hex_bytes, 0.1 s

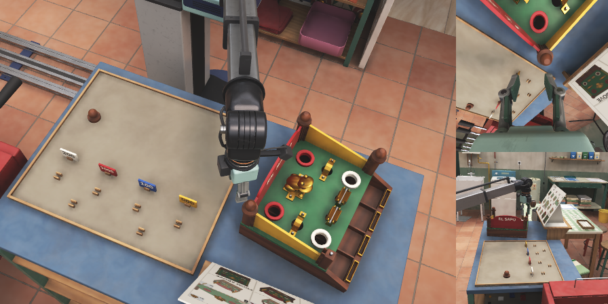R 58 924 453, 0 100 0, 24 0 -97, 47. Base. Camera 1147, 3 86 50, 100 -4 0

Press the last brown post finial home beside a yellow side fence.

71D6ED8387FB801826818800800800
